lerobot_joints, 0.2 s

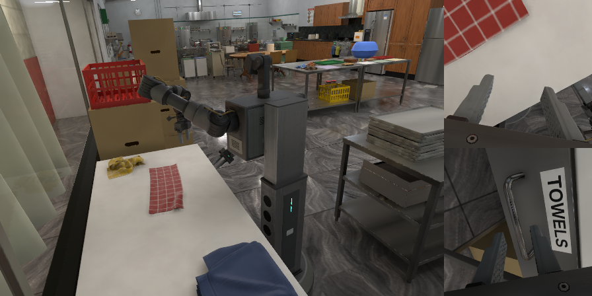R joints 65 20 -113 86 -4 -1 -25, 506 49 727, 16 80 -57, 12 56 82, 30. L joints 125 39 -124 122 -67 16 21, 454 281 991, 0 0 -100, 53 -85 0, 59. Torso joints 704. Base. Camera -1026 860 1604, 80 -45 -40, -51 -86 -5
{"right_j1.pos": 64.6, "right_j2.pos": 20.0, "right_j3.pos": -113.1, "right_j4.pos": 86.0, "right_j5.pos": -3.7, "right_j6.pos": -1.4, "right_j7.pos": -25.5, "right_grip.pos": 27, "left_j1.pos": 124.6, "left_j2.pos": 38.5, "left_j3.pos": -123.9, "left_j4.pos": 122.4, "left_j5.pos": -66.9, "left_j6.pos": 16.4, "left_j7.pos": 21.2, "left_grip.pos": 53, "t1.pos": 703.9, "forward.pos": 0.0, "left.pos": 0.0, "turn_left.pos": 0.0}

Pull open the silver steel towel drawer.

{"right_j1.pos": 64.0, "right_j2.pos": 18.1, "right_j3.pos": -112.7, "right_j4.pos": 83.9, "right_j5.pos": -3.9, "right_j6.pos": -1.2, "right_j7.pos": -25.3, "right_grip.pos": 27, "left_j1.pos": 124.7, "left_j2.pos": 38.5, "left_j3.pos": -123.9, "left_j4.pos": 122.4, "left_j5.pos": -66.9, "left_j6.pos": 16.4, "left_j7.pos": 21.3, "left_grip.pos": 53, "t1.pos": 703.9, "forward.pos": -0.1, "left.pos": 0.0, "turn_left.pos": 0.0}
